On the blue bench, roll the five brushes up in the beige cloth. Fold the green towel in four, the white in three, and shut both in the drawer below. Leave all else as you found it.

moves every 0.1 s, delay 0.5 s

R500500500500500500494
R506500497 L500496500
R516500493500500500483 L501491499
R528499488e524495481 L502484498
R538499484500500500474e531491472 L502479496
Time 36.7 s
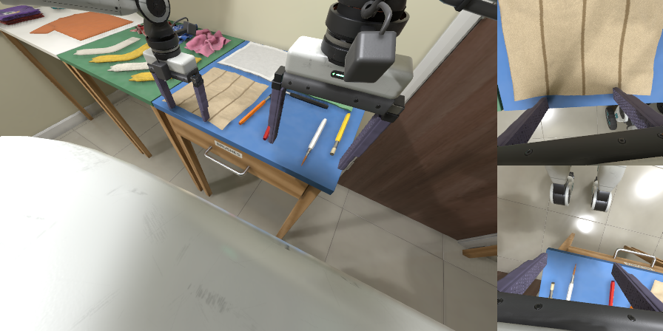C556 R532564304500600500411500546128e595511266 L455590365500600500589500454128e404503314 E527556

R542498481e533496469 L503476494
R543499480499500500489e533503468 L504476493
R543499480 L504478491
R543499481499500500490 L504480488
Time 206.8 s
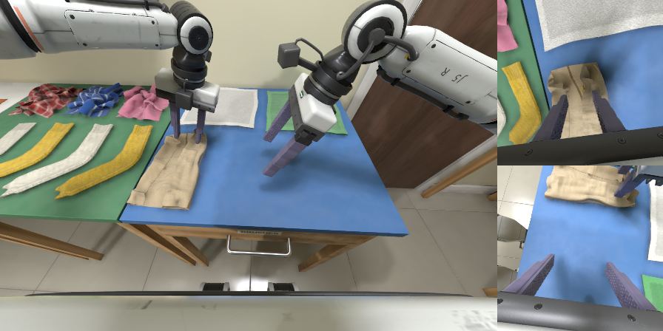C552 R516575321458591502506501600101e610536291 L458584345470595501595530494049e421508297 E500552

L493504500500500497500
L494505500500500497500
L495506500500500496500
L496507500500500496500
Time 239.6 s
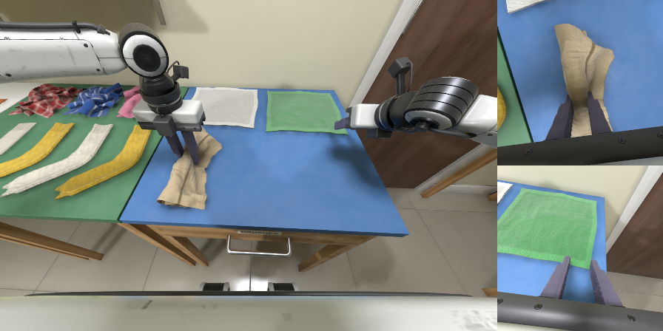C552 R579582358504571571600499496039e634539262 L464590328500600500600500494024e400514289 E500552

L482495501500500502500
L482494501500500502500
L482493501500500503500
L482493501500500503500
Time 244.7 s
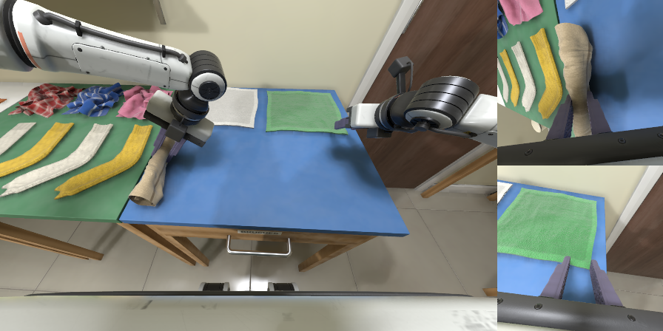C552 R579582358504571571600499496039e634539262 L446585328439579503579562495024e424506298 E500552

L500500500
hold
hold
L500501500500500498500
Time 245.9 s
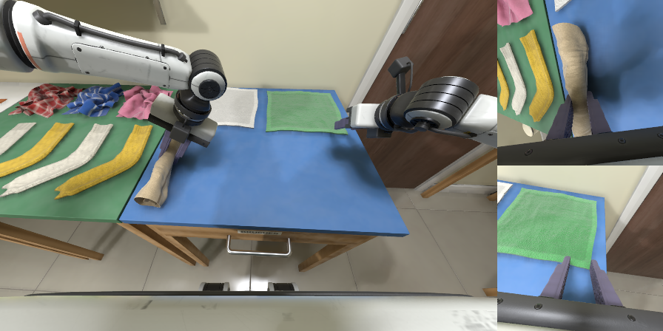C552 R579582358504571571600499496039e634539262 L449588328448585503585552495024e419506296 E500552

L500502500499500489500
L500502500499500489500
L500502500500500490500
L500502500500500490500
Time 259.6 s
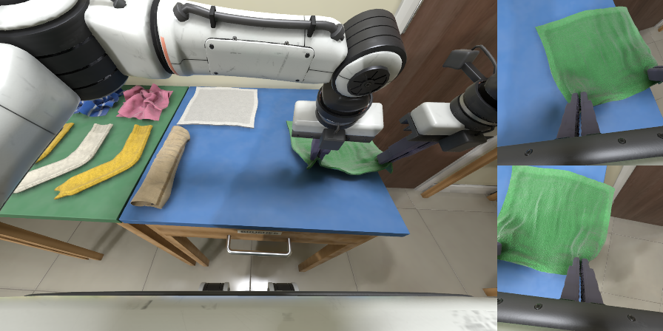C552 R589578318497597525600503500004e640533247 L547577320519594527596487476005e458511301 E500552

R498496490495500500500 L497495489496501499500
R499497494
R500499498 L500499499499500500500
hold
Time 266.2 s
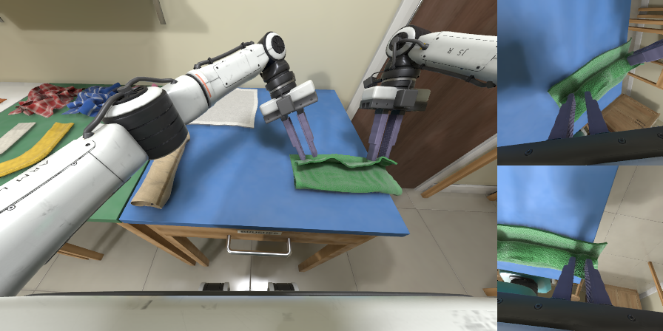C552 R590585324494581441600505496026e608521291 L545584327544575451583445490026e468537301 E500552

hold
hold
hold
R500500505503500500500 L500500504503499501500
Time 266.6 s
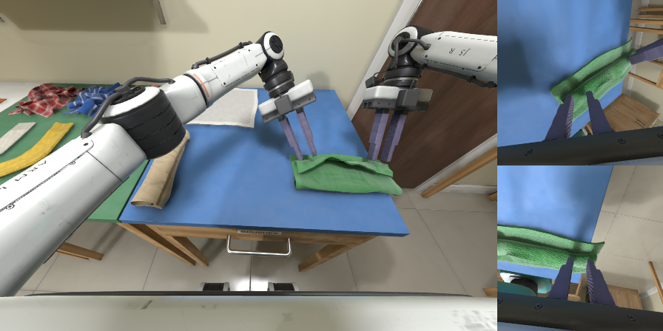C552 R591585325493581441600505496026e608521291 L544584327544575451583445491026e468537302 E500552

R501500511507500500500 L500500509505498502500
R502499515510500500500 L500500513508497503500
R502499518512500500503 L500500516510497503503
R503499518513500500500 L499499517510497503500
R504498517513501501500 L499498517510497504500
R504497516512501504500 L498497517510497504500
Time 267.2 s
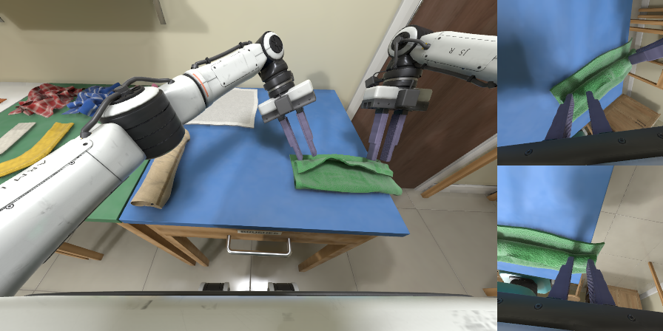C552 R591585326494583444600505496026e609520290 L544584328544577453583446490026e467536302 E500552

R505496515512501505500 L497496516510497504500
R507496513512501505500e515495486 L496495517510497505500
R507495512511501506500 L496495516510497505500
R507495511511501506500 L496494514510498505500
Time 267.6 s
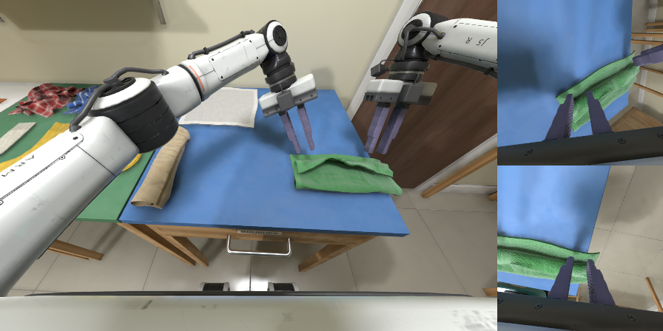C552 R592584334493591459600506497026e613518287 L544584335542584466586452486026e465533302 E500552

R507496509510501505500 L495494513508498504500
R507495506507500504500 L497494510506498503500e499489499
R505496504505500502500 L498496507505499502500
R503498502503501501500
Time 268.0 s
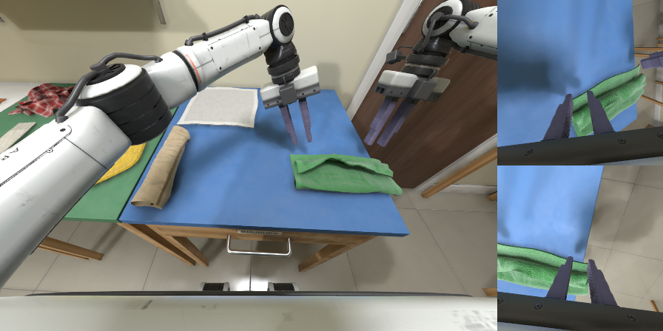C552 R595583340486596476599514497029e619517281 L542582342537591481590460484029e464529303 E500552

L499499501
hold
L500500500
R499500499500500500503 L499500500
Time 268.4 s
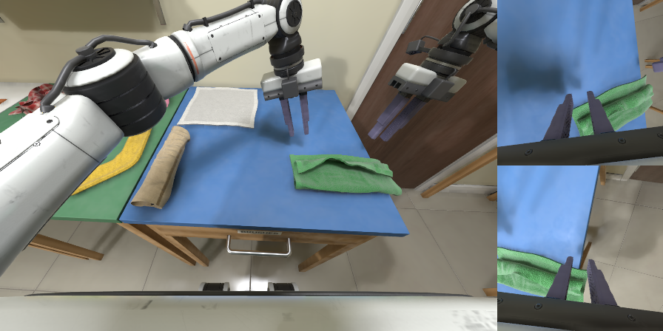C552 R597580343479597489598521499029e623517276 L541579347532595493593467482029e464524302 E500552

R497499496501500499500 L493497501502500501500
R494496492502501498504 L485492502504499503500
R490493488503501497500 L477487503507499504500
R488492485505502496500 L471486504508499504500
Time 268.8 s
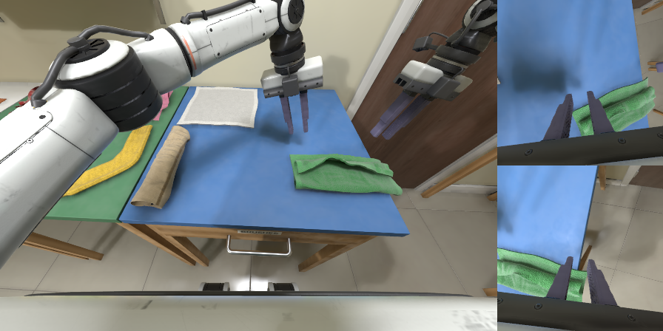C552 R598580344479597491598521498029e624517276 L540579348532595494593468482029e463524302 E500552

R486493484505502496500 L467488505508499504500
R485494484505502496504 L466490505508499505500
R485496484505502496500 L466494505507498505500e470488498
R485498484504502496500 L465497505506497504500
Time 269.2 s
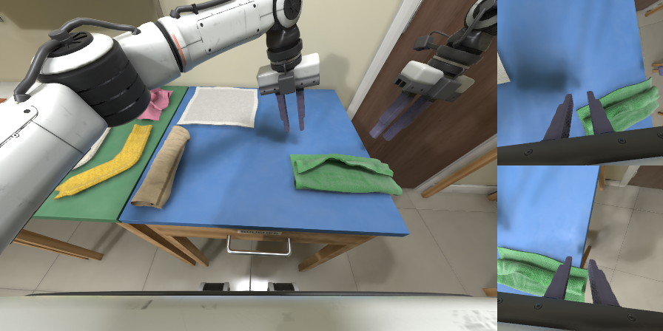C552 R595579340481598494598519498033e626516272 L535576349528596500594472481029e456521304 E500552

R483500484504501497500 L465498505505496503500
R482501485503501497504 L464499505504496504500
R482501485503500497500 L465499504504497504500
R482502486503500498500 L465499504504497503500
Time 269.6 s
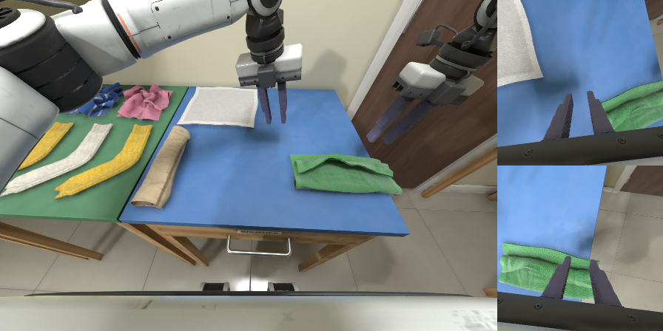C552 R589576333488599503599512496037e631515265 L520572351522597513596481480029e442517304 E500552

R482504486503500498500e500496497 L465500505504496503500e474495492
R482505486503500498504 L465500505504496503500
R482505486504500498500 L465499505504497503500
R483506487504500498500 L464499505504497504500
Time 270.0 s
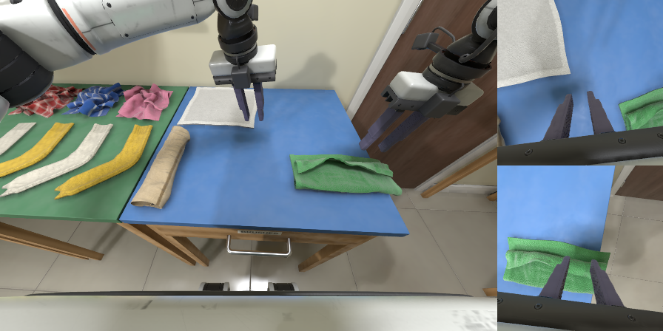C552 R582576327493599509600507495041e632515262 L505571353516596521598487484029e429515302 E500552

R485509487504500497500 L465500504504496504500
R486512488505500498503 L466500505504496503500
R489515490505500499500 L468499505504497503500e480497489
R493516492503500499500 L471499504504497503500
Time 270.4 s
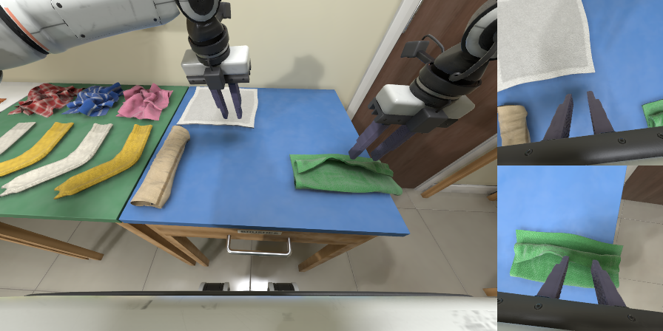C552 R574578321497599514600504495045e632514261 L489570355511595528599492488029e417514298 E500552

R496514494502500499500 L478499503503498502500
R497510497502500499500 L485500502501499501500
R499505499 L492500501501499501500
hold
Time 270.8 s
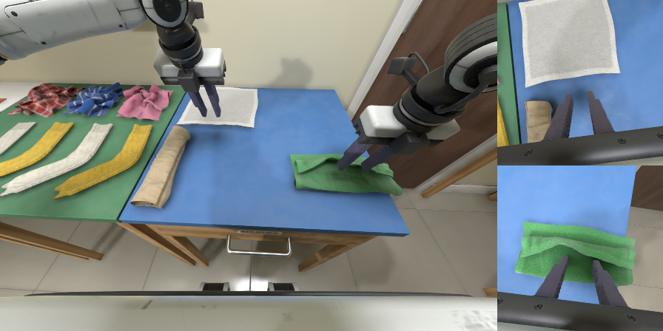C552 R568583316500598522600501495048e632514262 L474570357505594535600498493029e408514294 E500552

hold
hold
R500499503
R500499506500500500503
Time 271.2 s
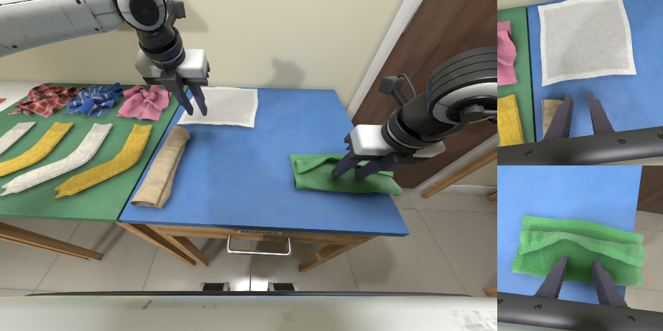C552 R566587314501597524600500495048e632515263 L467570358502593538600500496029e404514291 E500552

R500499508
R500499510
R501498512
R501498512500500500509
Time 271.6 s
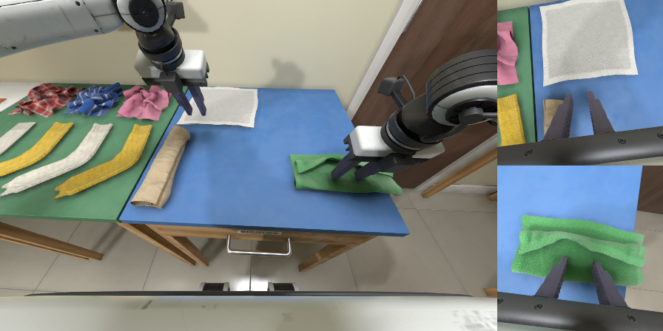C552 R566587314501597524600500495048e632515263 L467570358501593538600500496029e404514291 E500552

R501498511
R501498511500500500514
R501498511e496494504
R501498512500500500515e497495504
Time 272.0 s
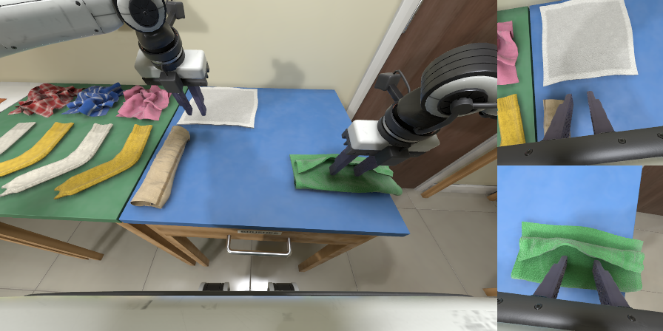C552 R567587318501597524600500495051e630515265 L467570358501593538600500496029e404514291 E500552

R501498512
R501500511500500500516
R501500511
R501502511501500500516
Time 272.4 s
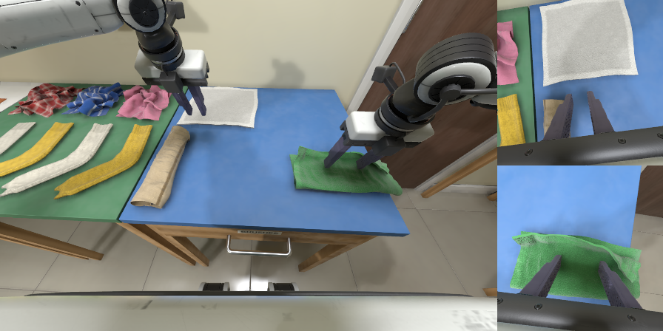C552 R567586323501597524600500495074e629514267 L467570358501593538600500496029e404514291 E500552

R501503511
R501503511500500500503
R501503511
R501504511500500500503
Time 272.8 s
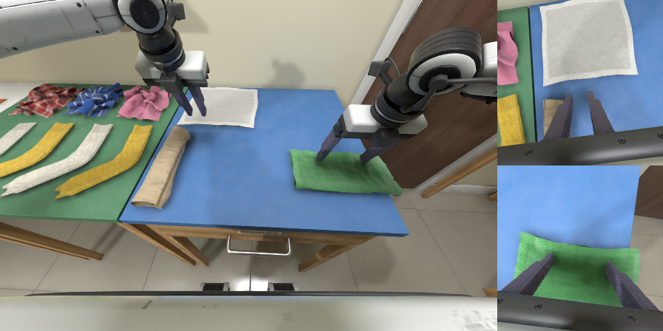C552 R567586328501597524600500495105e628513269 L467571358501593538600500496029e404514291 E500552

R501504511
R501503511
R501501510
R500500509
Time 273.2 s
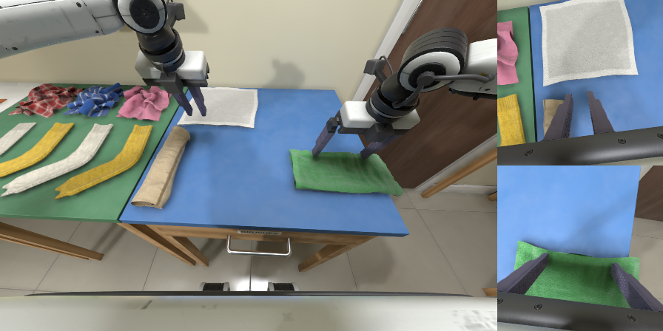C552 R568587333501597524600500495124e626514271 L467571358501593538600500496029e404514291 E500552

R500500507
R500500505
hold
hold
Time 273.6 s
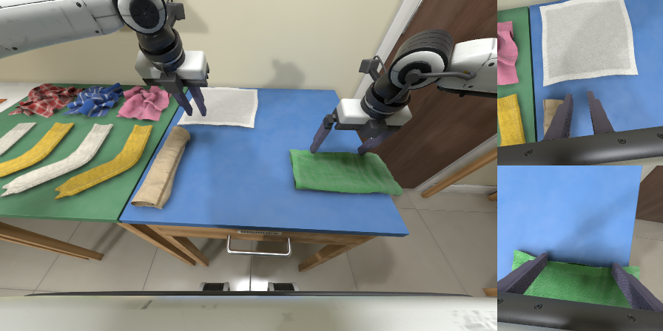C552 R568589338501597524600500495127e625514274 L467571358501593538600500496029e404514291 E500552

hold
R506493502500500503494
R513487503499500507481
R521484503498500511500
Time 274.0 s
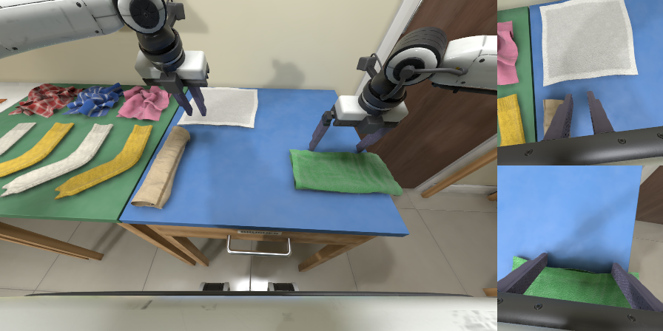C552 R568589340501597524600500495127e624514275 L467571358501593538600500496029e404514291 E500552

R527485503497500514472
R531490500497499516500
R533495497498498517490
R534497495498498517500
R535497493497498517491
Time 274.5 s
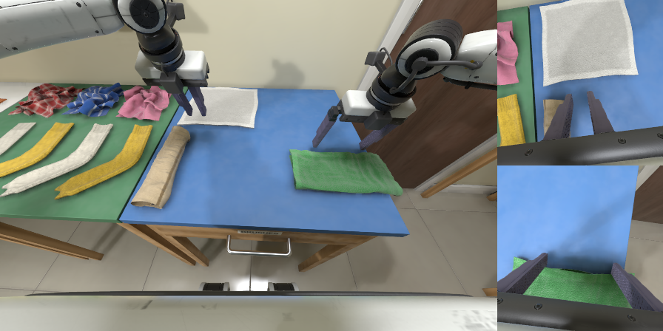C552 R572585341494597523600507495127e628516269 L467570358502593538600500496029e404514291 E500552

R535498491497498517500
R533498490497499517490
R529497489498499517500
R525497488498498518493
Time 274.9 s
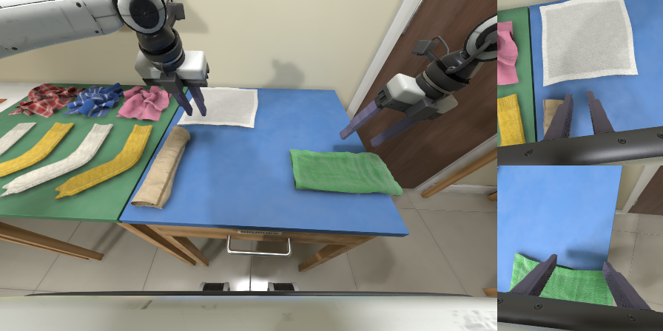C552 R586581341470594519595531497090e636523258 L467570358502593538600500496029e403514291 E500552

R519498487497498518500
R512499487497498517495
R507502487499497517500
R505506485500497518495e499506504 Le500501500
